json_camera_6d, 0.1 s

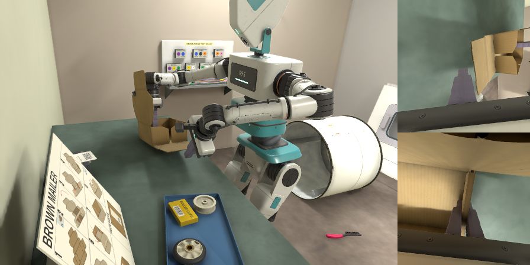R -215 -3 1426, 4 99 17, -41 -14 90, 9. L -36 77 1034, -30 47 83, -27 -88 39, 0. Base. Camera 554, 4 -93 -37
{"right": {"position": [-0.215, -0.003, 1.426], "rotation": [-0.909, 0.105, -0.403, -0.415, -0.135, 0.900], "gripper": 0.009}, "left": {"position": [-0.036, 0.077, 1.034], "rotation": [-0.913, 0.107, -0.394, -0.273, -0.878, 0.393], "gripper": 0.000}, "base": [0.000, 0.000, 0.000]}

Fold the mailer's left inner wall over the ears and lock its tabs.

{"right": {"position": [-0.216, 0.003, 1.429], "rotation": [-0.912, 0.114, -0.394, -0.401, -0.051, 0.914], "gripper": 0.000}, "left": {"position": [-0.045, 0.081, 1.055], "rotation": [-0.915, 0.116, -0.386, -0.259, -0.902, 0.344], "gripper": 0.000}, "base": [0.000, 0.000, 0.000]}
